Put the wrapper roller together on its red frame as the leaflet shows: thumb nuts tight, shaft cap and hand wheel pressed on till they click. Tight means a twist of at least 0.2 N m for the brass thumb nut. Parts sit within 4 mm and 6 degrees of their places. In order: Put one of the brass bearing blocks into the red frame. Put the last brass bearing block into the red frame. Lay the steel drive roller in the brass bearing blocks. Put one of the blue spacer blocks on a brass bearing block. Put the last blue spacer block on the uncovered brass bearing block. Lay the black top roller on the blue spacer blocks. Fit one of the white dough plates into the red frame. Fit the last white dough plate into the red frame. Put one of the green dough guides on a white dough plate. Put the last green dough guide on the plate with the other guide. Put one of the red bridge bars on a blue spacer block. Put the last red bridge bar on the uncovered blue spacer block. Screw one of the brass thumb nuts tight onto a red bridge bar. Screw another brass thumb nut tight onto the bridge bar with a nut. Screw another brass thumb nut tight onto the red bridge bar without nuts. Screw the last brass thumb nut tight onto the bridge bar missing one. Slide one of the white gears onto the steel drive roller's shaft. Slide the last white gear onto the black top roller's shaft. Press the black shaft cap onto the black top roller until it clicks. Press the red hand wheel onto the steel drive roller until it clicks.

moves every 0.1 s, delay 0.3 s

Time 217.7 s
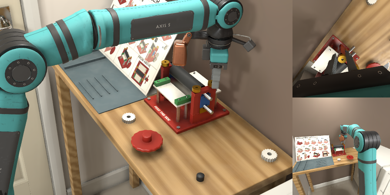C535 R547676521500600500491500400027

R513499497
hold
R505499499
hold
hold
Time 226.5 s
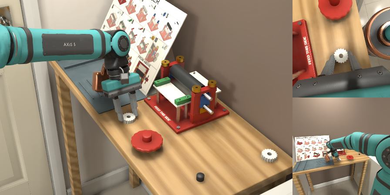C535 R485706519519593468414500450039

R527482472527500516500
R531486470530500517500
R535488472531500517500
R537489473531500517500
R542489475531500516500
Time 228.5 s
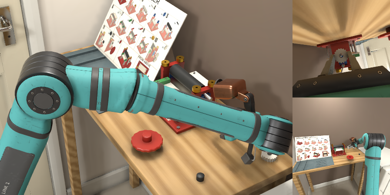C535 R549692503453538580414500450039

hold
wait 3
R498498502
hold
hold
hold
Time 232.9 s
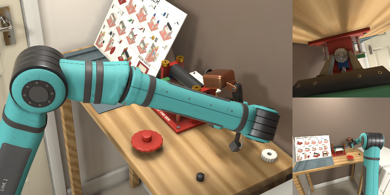C535 R544692512453537580414500450044

R514502467473489482500
R513502470472488480500
R515502472472488478504
R517501473472488477500
R519501474473489476505
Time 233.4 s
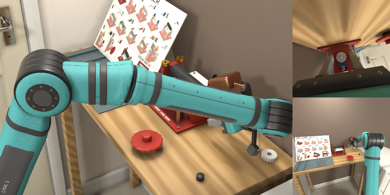C535 R551693498454562564419500441047

R522500475474489476500
R525499477475489475500
R529498479475488474500
R532498481476488474503
R536498483477488473500
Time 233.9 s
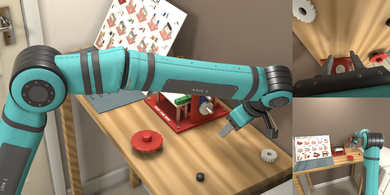C535 R559694488471591530429500430052

R539497485478489472500
R541496486479489471500
R540497488480489471500
R534502491484490475500
R526508494488492481503
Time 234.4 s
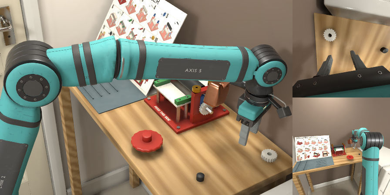C535 R573694480503600498441500419055

R515509497
hold
R501502500499499497500
hold
hold
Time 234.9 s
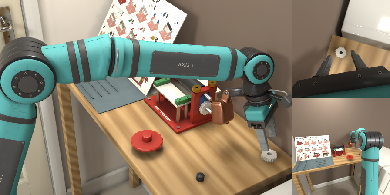C535 R585696477531593482450500413058

hold
hold
hold
R500510501
R500522501
R500529501
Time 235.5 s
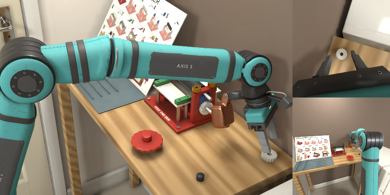C535 R585697477533593482451500413058

R499526500
R499516500
R498507500
hold
hold
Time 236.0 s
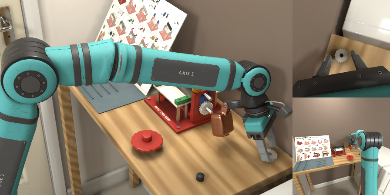C535 R585706477533593482451500413058

hold
R499498500500500500469
hold
hold
hold
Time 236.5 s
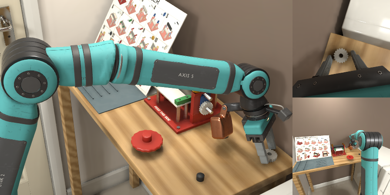C535 R585706477533593482451500413045

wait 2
R496485501501501502500
R491473502503502505500
R479468505508505513500
R468472508514508521500
R460479511518511528500
R457482514521512530500
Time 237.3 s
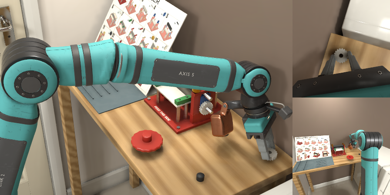C535 R584702478530594483450500414038

R457482516523512531500
R458481517525512530500
R460481518526512530500
R463481520527512529500
R468482522528512528500
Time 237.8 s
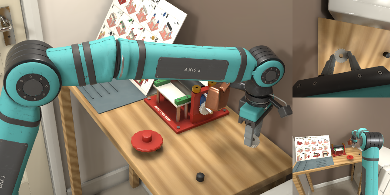C535 R569694482494600506437500422038

R472483524529513527500
R477483526530513526500
R481484528530513525500
R484484530531512523500
R485485531531512521500
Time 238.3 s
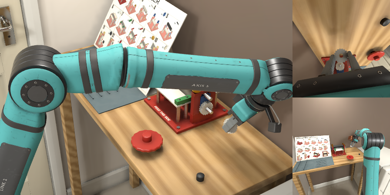C535 R556688490462582543425500434038

R485487532526510517500
R485489531520508513500
R488493523512505508500
hold
hold
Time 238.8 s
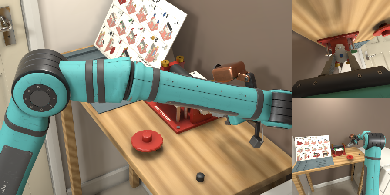C535 R550682502453546575415500447038

hold
hold
R498499501
R498499503
R497498505
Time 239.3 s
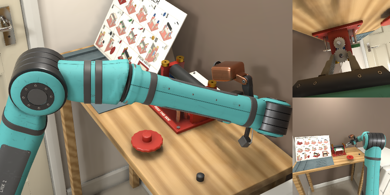C535 R548681506453537580414500450038

R496498506
R495498506
R495498506
R495499506
R495499506
R495499506
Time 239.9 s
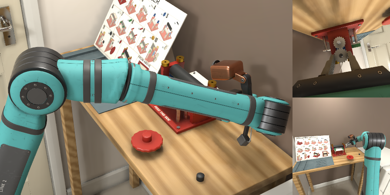C535 R547681508453537580414500450038

R495498506
R495498506
R496498506
R496499506
R496499507
